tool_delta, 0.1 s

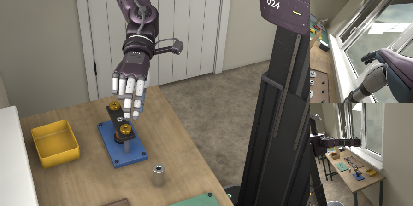R -38 567 631, -8 82 -56, -11 -57 -81, 81, tips 13 -11 103, 20 89 104, 5 90 105, -9 34 56, -18 33 50. Base. Camera 939, 0 65 76, 100 0 0

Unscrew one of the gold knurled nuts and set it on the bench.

R427378517523490564500t500500500i500500500m500500500r500500500l500500500 B500500500
